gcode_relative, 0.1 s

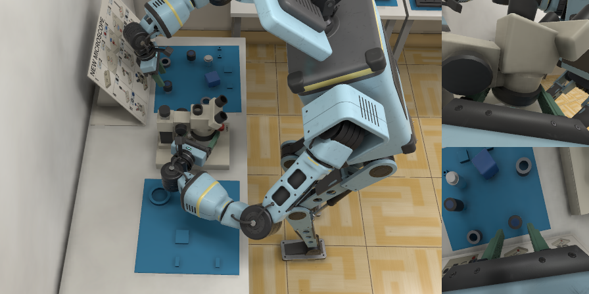R 581 -189 84, -31 0 -95, 1 100 0, 49. L 427 54 111, -42 -90 -10, -91 42 -3, 85. Base. Camera 370 1084 1585, 0 -55 -84, -100 -1 1

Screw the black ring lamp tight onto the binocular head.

T2 G91 G1 X-0.4 Y-0.1 Z-0.1 A-0.2 B0.1 C4.2 S81.1
